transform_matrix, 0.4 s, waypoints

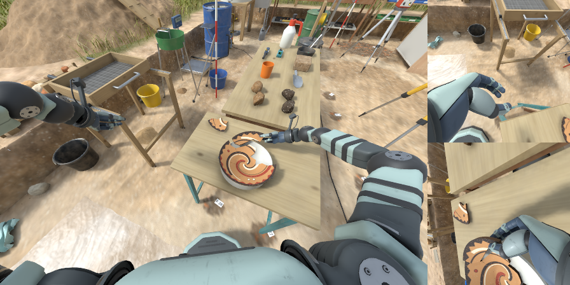R 596 -316 918, 18 98 -8, 42 -15 -89, 3, tips 11 29 104, 19 43 105, 4 45 104, -9 36 47. L 583 284 1114, 46 -64 -61, -27 -76 59, 22, tips 12 -22 104, 20 -56 105, 5 -56 105, -9 -34 55. Base. Head -6 52. Camera 156 -35 1491, 60 -5 -80, -10 -99 -2
right matrix: 0.887 0.423 0.183 0.596 -0.129 -0.152 0.980 -0.316 0.443 -0.893 -0.080 0.918; gripper: 0.003; thumb: 0.011 0.029 0.104; index: 0.019 0.043 0.105; middle: 0.004 0.045 0.104; ring: -0.009 0.036 0.047
left matrix: 0.843 -0.271 0.464 0.583 0.110 -0.758 -0.643 0.284 0.526 0.593 -0.609 1.114; gripper: 0.022; thumb: 0.012 -0.022 0.104; index: 0.020 -0.056 0.105; middle: 0.005 -0.056 0.105; ring: -0.009 -0.034 0.055
base: 0.000 0.000 0.000
head: -0.103 0.906

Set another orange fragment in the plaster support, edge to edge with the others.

right matrix: 0.897 0.368 0.244 0.597 -0.201 -0.151 0.968 -0.304 0.393 -0.918 -0.061 0.915; gripper: 0.000; thumb: 0.013 0.046 0.097; index: 0.017 0.035 0.102; middle: 0.005 0.039 0.102
left matrix: 0.845 -0.266 0.463 0.588 0.114 -0.757 -0.644 0.289 0.522 0.597 -0.610 1.109; ring: -0.009 -0.034 0.056
base: 0.000 0.000 0.001
head: -0.101 0.904
